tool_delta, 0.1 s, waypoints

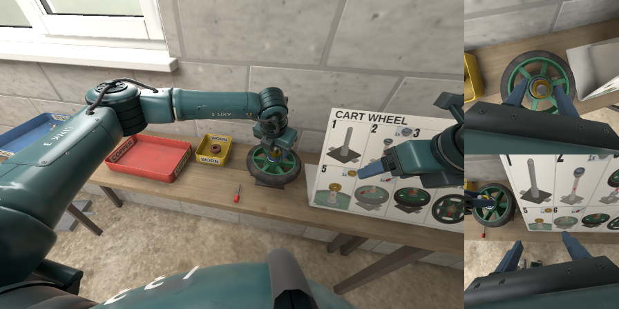R 319 282 246, 0 89 46, 100 -1 2, 78. L 140 375 424, 26 91 33, 77 1 -63, 54. Base. Head 14 43. Camera 1305, 0 68 73, 100 0 0

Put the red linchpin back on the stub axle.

R500500500500500499500 L484500484500500500500 B500500500 E498499
